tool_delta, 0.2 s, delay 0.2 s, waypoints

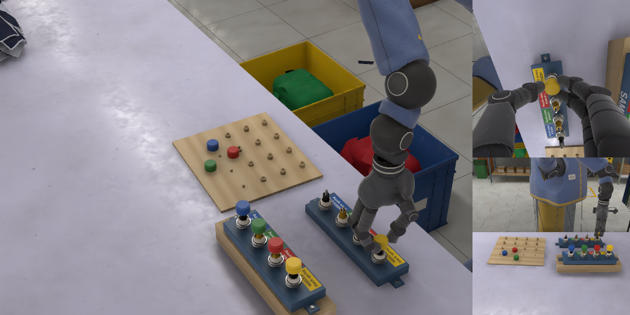R 246 1128 1143, 1 100 0, -95 1 -30, 21, tips 0 -23 177, 15 20 178, -15 21 178. Base. Camera 2124, -3 62 78, 100 4 0

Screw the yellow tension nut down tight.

R501501500500499573483t500513496i500491497m500492497 B500500500
